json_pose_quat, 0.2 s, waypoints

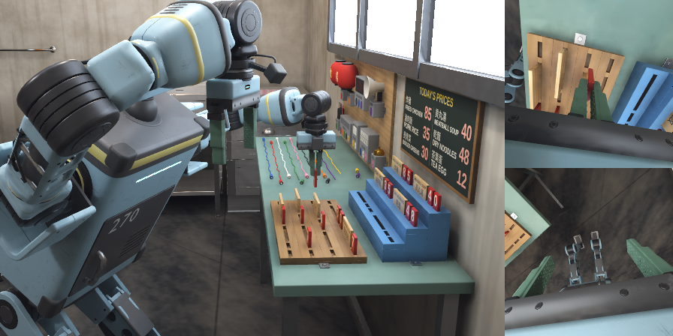R 415 -120 333, 0 0 -100, 0 -100 0, 110. L 349 567 104, 1 0 -100, 90 43 1, 7. Base. Camera 795 -901 541, -39 88 -27, 91 41 -1
{"right": {"position": [0.415, -0.120, 0.333], "rotation": [0.000, 1.000, 0.000, 0.000], "gripper": 0.110}, "left": {"position": [0.349, 0.567, 0.104], "rotation": [0.002, 0.535, 0.845, 0.003], "gripper": 0.007}, "base": [0.000, 0.000, 0.000]}

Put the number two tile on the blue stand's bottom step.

{"left": {"position": [0.373, 0.545, 0.143], "rotation": [0.001, 0.535, 0.845, 0.003], "gripper": 0.000}}
